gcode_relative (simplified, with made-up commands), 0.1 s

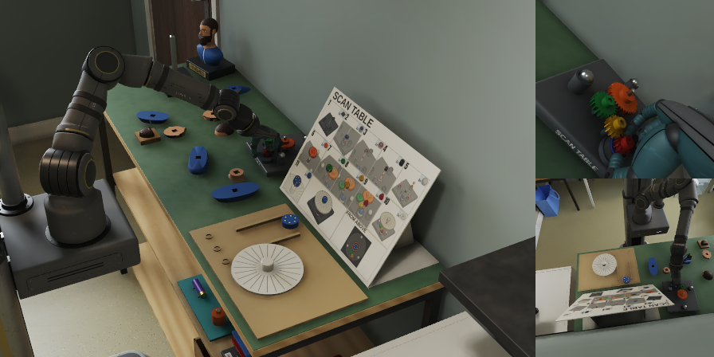R 593 82 36, 4 -1 -100, 99 -10 4, 14, tips 15 20 90, 15 56 91, 5 38 52. Base. Camera -102 -1350 1037, 36 75 -56, 90 -44 0

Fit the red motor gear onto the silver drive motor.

G91 G1 X-0.4 Y-0.1 Z7.9 A0.0 B0.0 C0.0 S13.7
M100 (middle) 0.0 -0.5 2.6
